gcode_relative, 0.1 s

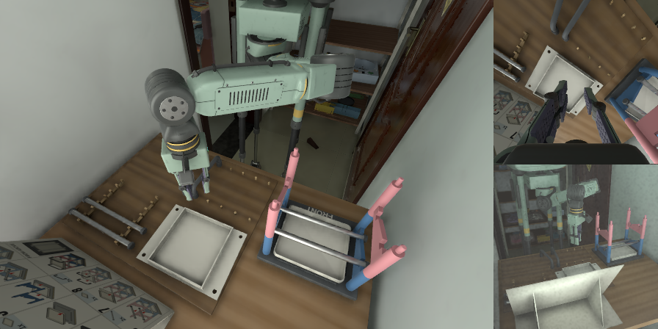R 750 -8 200, 0 1 -100, -52 85 1, 29. Base. Camera 1006 213 643, -62 -23 -75, -34 94 0

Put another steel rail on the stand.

G91 G1 X6.3 Y-22.2 Z-7.7 A0.0 B0.0 C5.1 S29.2
